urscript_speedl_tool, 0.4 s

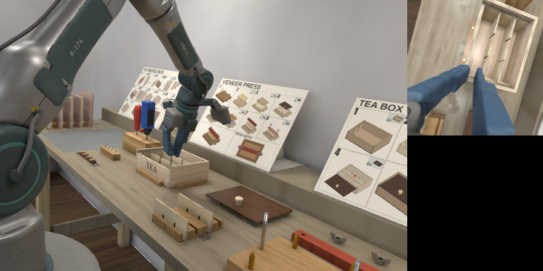R -65 284 1014, -19 95 26, 78 -1 63, 13. Base. Camera 398, 2 22 98, 100 -9 0

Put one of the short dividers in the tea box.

speedl(in_tool([-0.212, -0.081, -0.054, 0.00, -0.30, 0.01]), a=5)
rq_move(218)
set_base([0.000, 0.000, 0.000])
